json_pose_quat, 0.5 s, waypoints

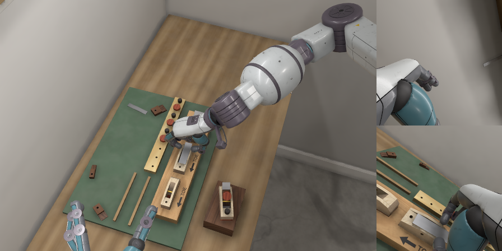R 622 -176 68, 1 0 -100, 99 12 1, 14, tips 25 35 133, 26 84 136, 9 54 83. L 610 221 427, 33 -93 17, -94 -34 1, 119, tips 22 14 152, 30 -130 154, 6 -130 154. Base. Camera 369 444 1130, 22 -54 -81, -92 -38 1
{"right": {"position": [0.622, -0.176, 0.068], "rotation": [0.002, 0.665, 0.747, 0.004], "gripper": 0.014, "thumb": [0.025, 0.035, 0.133], "index": [0.026, 0.084, 0.136], "middle": [0.009, 0.054, 0.083]}, "left": {"position": [0.610, 0.221, 0.427], "rotation": [0.442, 0.528, -0.369, 0.625], "gripper": 0.119, "thumb": [0.022, 0.014, 0.152], "index": [0.030, -0.130, 0.154], "middle": [0.006, -0.130, 0.154]}, "base": [0.000, 0.000, 0.000]}

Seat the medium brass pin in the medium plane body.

{"right": {"position": [0.621, -0.176, 0.074], "rotation": [0.007, 0.664, 0.747, -0.004], "gripper": 0.002, "thumb": [0.025, 0.042, 0.131], "index": [0.027, 0.075, 0.132], "middle": [0.009, 0.055, 0.079]}}
